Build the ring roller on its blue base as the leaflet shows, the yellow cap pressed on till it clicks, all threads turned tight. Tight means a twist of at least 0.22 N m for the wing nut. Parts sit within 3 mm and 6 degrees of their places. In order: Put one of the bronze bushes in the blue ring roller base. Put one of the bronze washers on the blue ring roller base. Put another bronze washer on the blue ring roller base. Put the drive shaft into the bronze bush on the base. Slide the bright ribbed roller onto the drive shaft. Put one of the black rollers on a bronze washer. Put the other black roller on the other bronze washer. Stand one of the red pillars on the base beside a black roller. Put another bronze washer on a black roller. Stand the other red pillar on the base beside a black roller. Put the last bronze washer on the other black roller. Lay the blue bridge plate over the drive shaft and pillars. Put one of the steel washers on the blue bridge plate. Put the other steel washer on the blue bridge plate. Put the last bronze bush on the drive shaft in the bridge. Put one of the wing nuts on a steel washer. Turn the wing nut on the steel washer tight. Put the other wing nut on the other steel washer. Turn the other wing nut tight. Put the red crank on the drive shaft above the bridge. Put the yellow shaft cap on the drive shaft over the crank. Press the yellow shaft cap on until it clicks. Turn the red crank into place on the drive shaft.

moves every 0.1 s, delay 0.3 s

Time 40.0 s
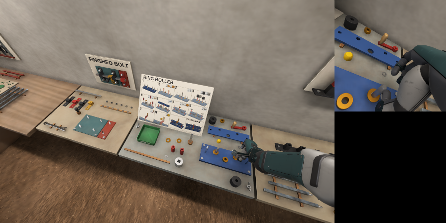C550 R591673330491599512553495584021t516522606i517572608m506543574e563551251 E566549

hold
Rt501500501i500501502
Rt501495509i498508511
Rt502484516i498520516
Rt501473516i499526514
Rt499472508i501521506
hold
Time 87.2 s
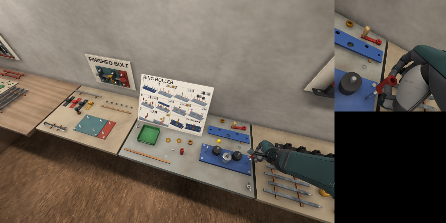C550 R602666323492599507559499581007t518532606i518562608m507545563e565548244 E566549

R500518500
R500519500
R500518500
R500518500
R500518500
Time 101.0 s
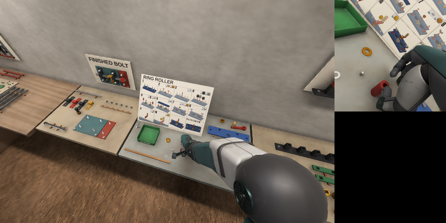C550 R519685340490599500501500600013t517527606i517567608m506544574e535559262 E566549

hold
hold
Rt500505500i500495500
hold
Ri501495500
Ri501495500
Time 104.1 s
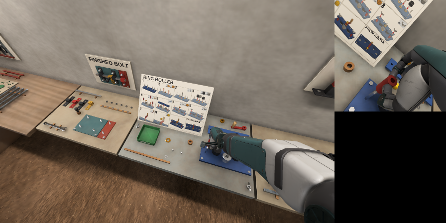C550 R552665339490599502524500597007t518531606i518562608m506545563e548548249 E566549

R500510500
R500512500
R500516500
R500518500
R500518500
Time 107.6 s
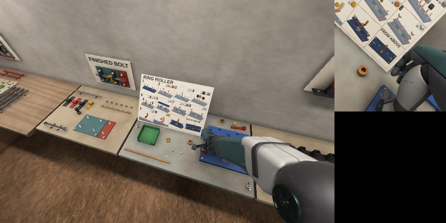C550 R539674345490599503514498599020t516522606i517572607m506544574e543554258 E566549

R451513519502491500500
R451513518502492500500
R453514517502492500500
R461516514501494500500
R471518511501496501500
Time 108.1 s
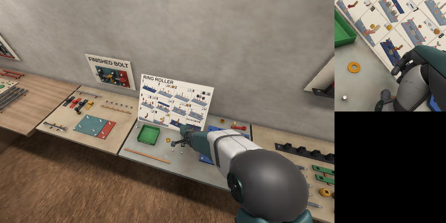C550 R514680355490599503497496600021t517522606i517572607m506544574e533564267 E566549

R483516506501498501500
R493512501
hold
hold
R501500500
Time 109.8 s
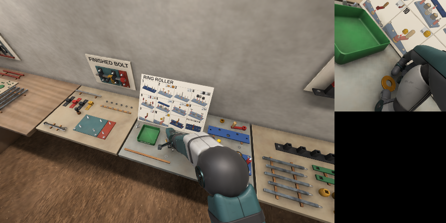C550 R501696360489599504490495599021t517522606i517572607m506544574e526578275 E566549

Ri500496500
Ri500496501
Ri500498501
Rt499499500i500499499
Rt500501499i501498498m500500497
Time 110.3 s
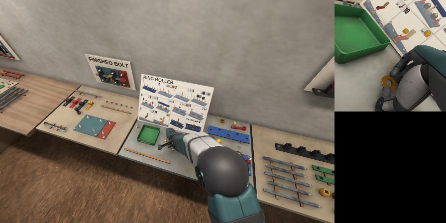C550 R501696360489599504490495599014t518526606i517567608m506544574e526578275 E566549

hold
R500496500t500503500i501496499m500500497
R501490500m500500497
R504481499t500503499m500500497
R511475496500501500500m500500497
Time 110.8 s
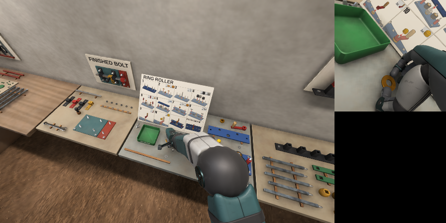C550 R501696360489599504490495599014t518526606i518567607m506544571e526577275 E566549

R527474491500504500500t500502499i500498499m500500497
R542476486500507500500
R551480483500509500500m500500499
R553482482500509500500m500500501
R554483483499510500500i500497499
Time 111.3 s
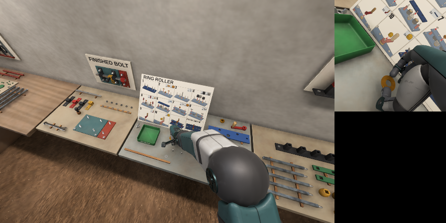C550 R511684357489599505496494600014t517527607i518566608m506544567e531567269 E566549

R555483483499510500500t500502499
R555484483500510500500t500503499i500496499m500500499
R555484482500510499500i501495499
R555483482499511499500m500501498
R554485483499511500500t501504498m500501498
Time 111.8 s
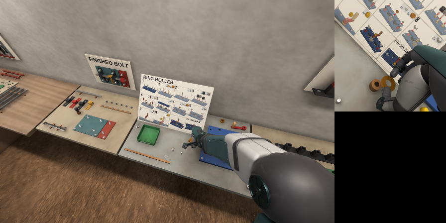C550 R539675347490599507514494599014t517527607i517566608m506544567e543556260 E566549

R547496486500510500500
R537507488500507499500
R522513493500504499500t500503499i500496498
R510514497
R503509500t500502499i501497498m500499501
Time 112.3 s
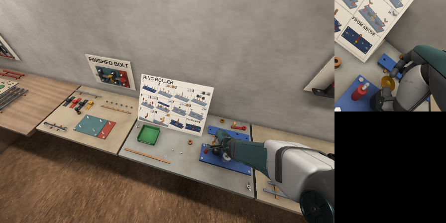C550 R564672339492599509532494595014t518527607i518566609m506545565e552551253 E566549

R501503500m500499502
hold
Ri500497499m500500502
hold
R501503500
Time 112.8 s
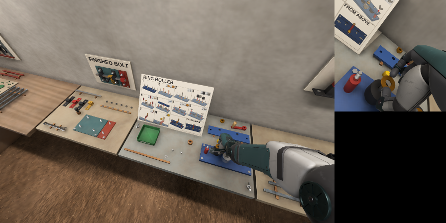C550 R566675338492599509532494594014t518526607i518566608m506544566e554553255 E566549

R502506499
R501508500
R500509500
R500510500
R500510499
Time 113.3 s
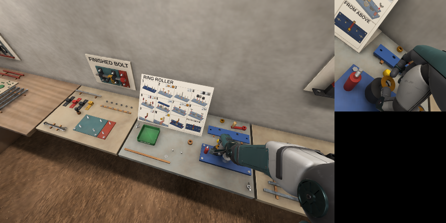C550 R566678338492599509532494594014t518526607i517566608m506544568e554554257 E566549

R500507500
R500505500
hold
hold
hold
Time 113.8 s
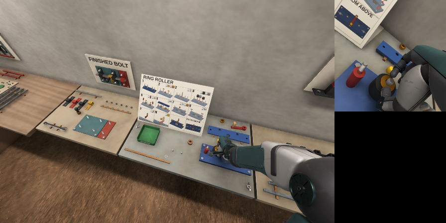C550 R566682338492599509532494594013t518527607i517566608m506544568e555557259 E566549

Rt500501499i500499499
Rt499500500i500499500
Rt500498500i500502500
Rt499495500i499505500
Ri499506500m500500501
Rm500500503
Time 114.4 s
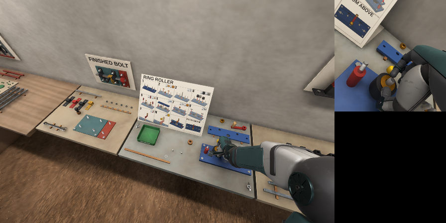C550 R566682338492599509533494594014t517526607i517566608m506544568e555557260 E566549

Rm500500505
Rm500500505
R500499500
R500496500
R500490500m500500501
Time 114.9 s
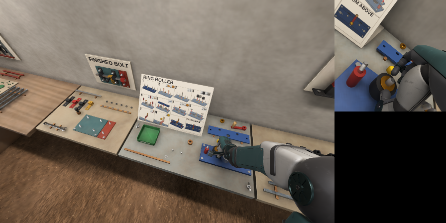C550 R566682338492599509533494594021t517522607i517572608m506544571e555557260 E566549

R500486499
R500482499
R500478500
R500481500
R500491500
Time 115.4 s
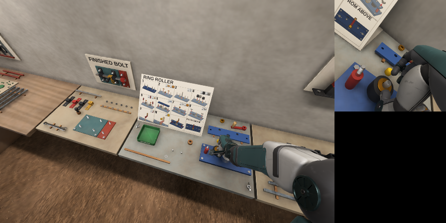C550 R566676338492599509533494594021t517521607i517572608m506544574e554553256 E566549

hold
hold
hold
hold
Rt500498503i500503505m500500504
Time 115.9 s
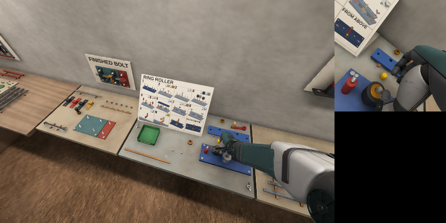C550 R566671338492599509532494594022t517521607i517572608m506544574e553551253 E566549

Rt501490512i500514514m499501520
Rt501478517i501526516m498522542
Rt500471513i503528510m498555546
Rt500476505i505518502m499554530
Rt498488499i504508499m500538509
Rt498495499m500519500
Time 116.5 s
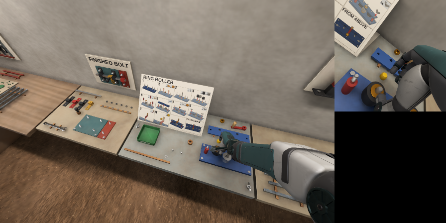C550 R566671338492599509532494594051t518507622i516593624m505552606e553551253 E566549

hold
hold
R506495506499500500500
R512493514499500499500t500510501i500495501m500495499
R520499524498500498500t500516501i500488501m500489499
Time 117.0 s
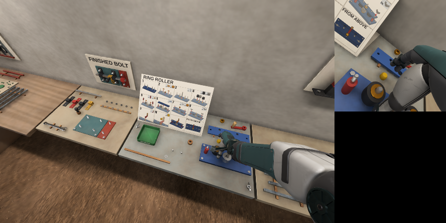C550 R566671338492599509532494594096t515488623i521606624m504605626e553551253 E566549

R526507532498500498500t500515501i500486501m500489500
R530511536497500497500t500505500i500488500m500488500
R531513536498499497500t500504500i500495500m500494500
R530513535498499497500i500497500m500495500
R529513534498499497500t500506500m500501500
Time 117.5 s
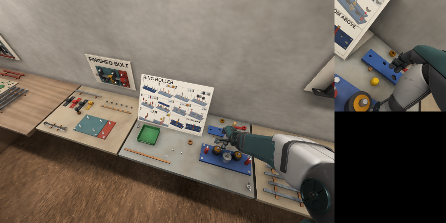C550 R577673351495600504532498595074t516503624i521591625m504594625e558558260 E566549

R525515528498499498500t499501500i501500500m500500501
R518517520499499498500i500499500m500499500
R510515510t500498500
R504511503t500499500
Rm500499500
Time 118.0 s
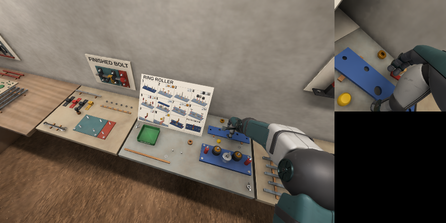C550 R590680366499600499531501595068t515507624i521589625m504591626e564574271 E566549

R500501499
hold
R500500500
R500501500
R499508501
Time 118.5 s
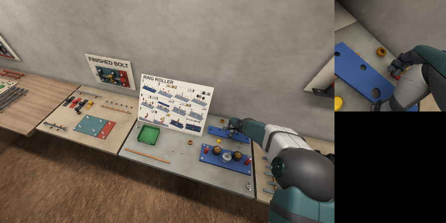C550 R591684367500600500530500595068t515506624i521588625m504588625e565576273 E566549

R499515501
R499517501500501501500
R499513500
R500507500
R500503500
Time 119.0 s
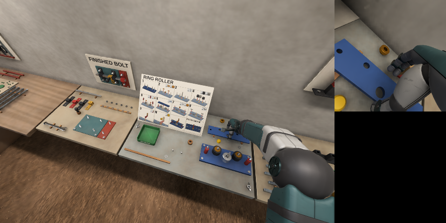C550 R591688368499600500531500595068t515506624i521588625m504588625e566580274 E566549

hold
Rt500505500i500495500m500495500
hold
Rt500505500i500495500m500495500
Rt500504500i500495500m500495500
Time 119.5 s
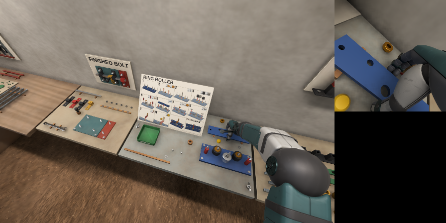C550 R591691368499600500531500595063t515508624i521586625m504586625e566581275 E566549

Rt500504500i500495500m500495500
Rt500504500i501500500m500499500
Rt500505500i500497500m500499500
Rt501516498i500490499m500495499
Rt502526495i499482497m500490498
Rt502528495i499481497m500489498
R500498500t502529494i499479497m500488498
R500494500
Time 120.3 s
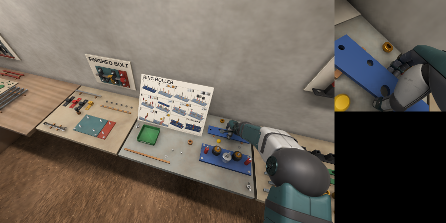C550 R591691368499600500531500595052t515514624i521581625m504581625e566581275 E566549

R500488499
R498478494t502530493
R496471487
R491465474
R486464463
R484465457
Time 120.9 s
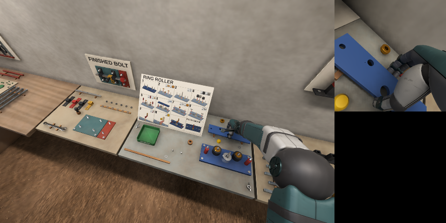C550 R590684365499600500531500595052t515513624i521580626m504581626e565575272 E566549

R483466455
R483467456
R484468456500500500500
R485474460
R487483467499500501500
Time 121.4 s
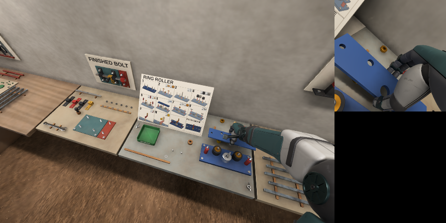C550 R582667344499600501531500595052t515514624i521580626m504581626e559553254 E566549

R492496481
R497505493
R500506499
hold
hold
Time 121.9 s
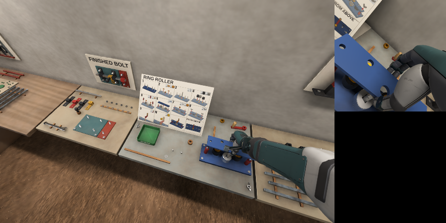C550 R576663330498600501531500595052t515514624i521580626m504581626e555545244 E566549

hold
R500499500
R499502500500499500500
R499506500
R500508500
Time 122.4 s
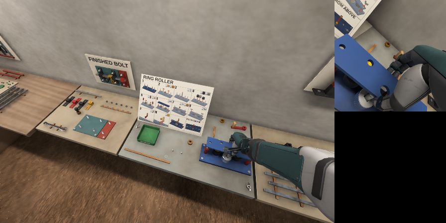C550 R576663330498600500531500595052t515514624i521580626m504581626e555546244 E566549

R501509500500500500500
R501508499
R500507499
R500507499
R500507499
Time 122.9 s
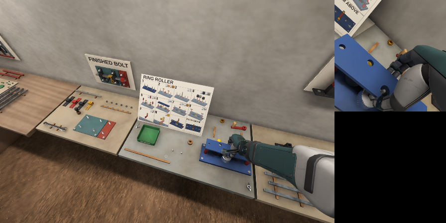C550 R576669331498600500530501595052t515514624i521580626m504581626e556548248 E566549

R500507500
R500508499
R500507499
R501505499
R501502500
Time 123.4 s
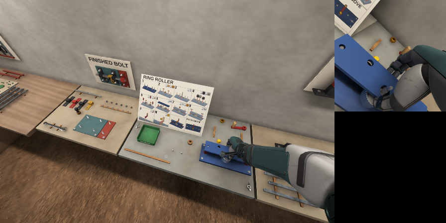C550 R576674331498600500530501595052t515514624i521580626m504581626e557551251 E566549

R500500500
hold
R500497499
hold
hold
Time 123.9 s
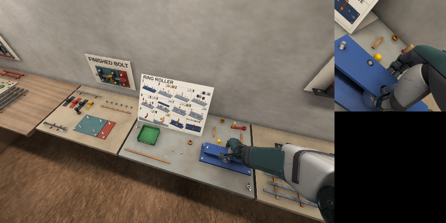C550 R576677331498600500530500595052t515514624i521580626m504581626e558552253 E566549

hold
R500499499t500515498i500490499m500494499
Rt501500500i500499500m500499500
Rt500498500i500502500m500502500
Rt500496500i500504500m500504500
R500499499t500491500i500510500m500510500
Rm500507500
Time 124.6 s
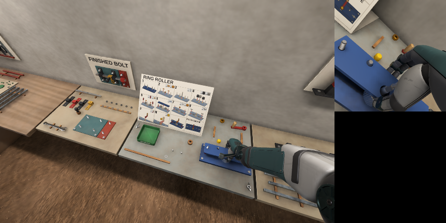C550 R576677331498600500530500595056t515511625i521582626m504582626e558552253 E566549

Rt500496499i500503499m500503499
hold
Rt500502500
hold
R500498500
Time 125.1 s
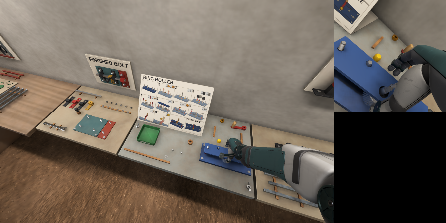C550 R576677331498600500530500595069t515504624i521588625m504588625e558552253 E566549

R500494500
R500487500
R500478500
R500472500
R500469499
R500475499
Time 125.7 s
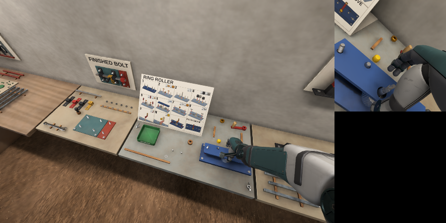C550 R576673331498600500530500595068t515505624i521588625m504588625e557549250 E566549

R500487500
hold
hold
hold
Rt500499500i500501501m500499500
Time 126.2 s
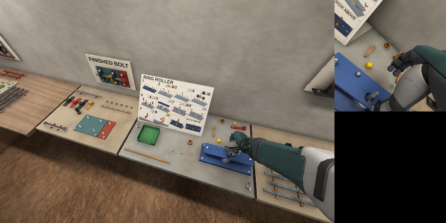C550 R576661331498600500530500595068t515505624i521588625m504588625e555545244 E566549

Rt500496500i499505501m500489498
Rt500490500i497511500m501467481
Rt500485499i495514498m502460463
Rt500486499i496512498m502470457
Rm501486471
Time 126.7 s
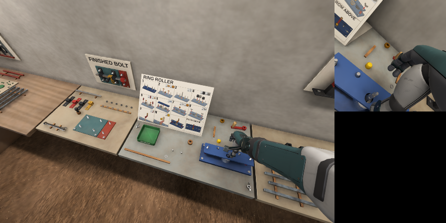C550 R576662331498600500530500595068t515501625i520594626m504575621e555545244 E566549

hold
Rm500498493
Rm500500495
R494501500500497499500t500511502i499488502
R484504501501492497500
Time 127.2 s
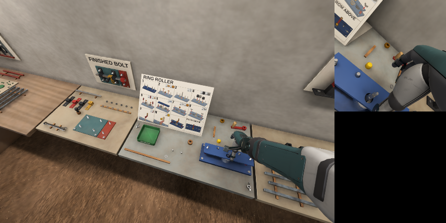C550 R576662331498600500530500595072t515488623i516606624m506543578e555545244 E566549

R475507501501488495500t500513501i500487501
R470508501501486494500t500509497i500489492
R468508502501485493500t500509493i500490489
R467508502502484493500t500510487i501489483
R466509502502484493500t500511484i501490488
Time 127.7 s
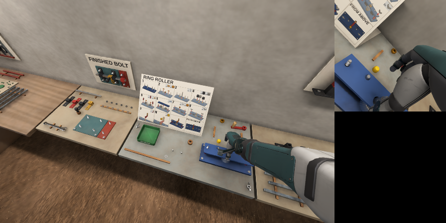C550 R568664331505600501515498599049t515502625i515589625m506544574e552545245 E566549

R465509502502484493500t501512488i501490493
R465509502502484493500t501512493i501490498
R466509501502485493500t501510498i501495500
R466508501502485493500t501509499i501495500
R466508501503485493500t500503500i500499500
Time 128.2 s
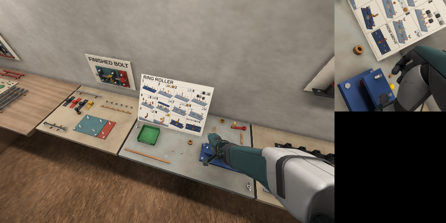C550 R551669333517598508485495599024t516519607i517572608m506544574e546547248 E566549

R466509501503485493500t500498499i501496498m500500499
R466509501503485493500t500499500i500497500m501500500
R466509501503485493500t500502500
R466509501504485493500m500500501
R466509501504485494500t500503499i500497499m499500500
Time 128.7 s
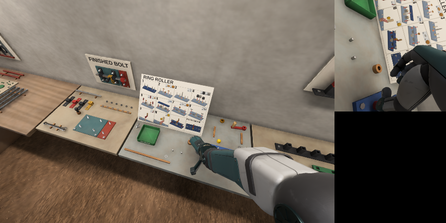C550 R532674334527594520455494589015t517525606i518566607m506544574e539550252 E566549

R466509500504486494500t501507497i502492496m500500497
R466509500504486494500t500501499i500498499m500500499
R467509500504486493500t500500501i499502501m500500501
R467509501505486493500
R467509501505486493500
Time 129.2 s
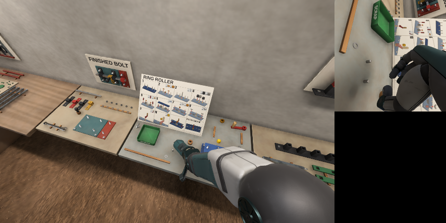C550 R517678335531589533434495575006t517531605i519560605m506544572e531554256 E566549

R468511500505487494500
R471514500504488495500
R479515500503491496500
R489514499
R497510499
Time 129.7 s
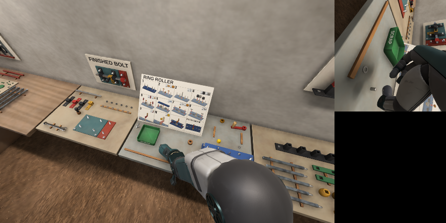C550 R501683337532582547418499557010t517529606i518565607m506543574e523560261 E566549

R499505499
hold
hold
hold
R501508500
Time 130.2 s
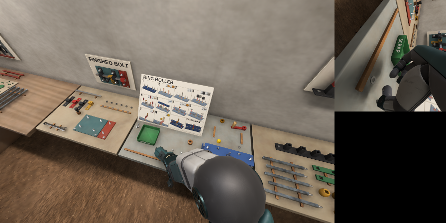C550 R498688337531581550416500554010t517529606i518565607m506543574e521563263 E566549

R501517501
R501519501
R500515500
R500508499
hold
R500501500500500500500t501499500
